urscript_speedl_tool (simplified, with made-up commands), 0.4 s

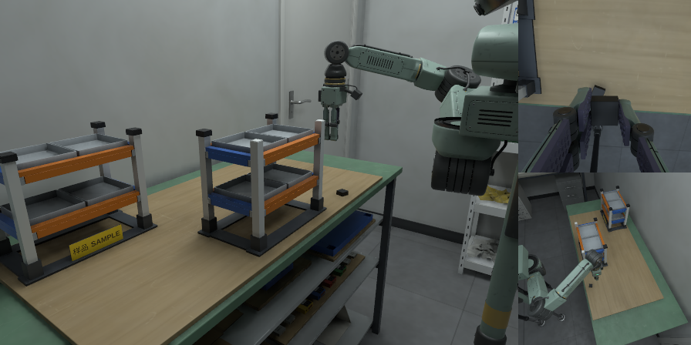R 230 257 1167, 0 100 -1, 55 1 83, 26. Base. Camera 461, 0 31 95, 100 1 0

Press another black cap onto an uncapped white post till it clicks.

speedl(in_tool([0.058, -0.163, -0.150, -0.01, 0.00, 0.03]), a=5)
rq_move(220)
set_base([0.000, 0.000, 0.000])
